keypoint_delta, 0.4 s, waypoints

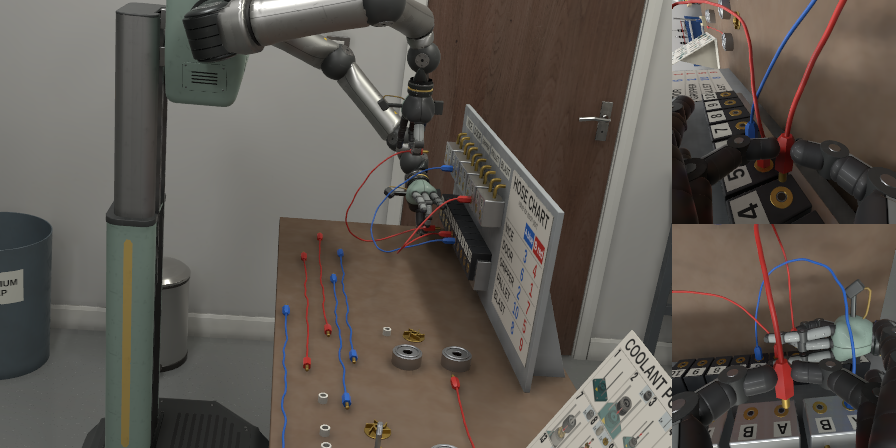R 236 536 2011, 3 100 6, -7 -6 100, 8, tips 0 -14 126, 23 77 145, 0 12 132, -23 78 145. L 297 735 2040, 12 49 -87, -2 87 49, 7, tips 0 14 128, 23 -78 145, 0 -10 131, -23 -87 141. Base. Camera 818, 3 34 94, 100 -9 0

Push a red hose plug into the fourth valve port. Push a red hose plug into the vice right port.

R499500500501500510503500494t500514491i500500500m500474480r500501500 L500500498500494497500506503t500483487i500499500m500526482r500498499 B500499500
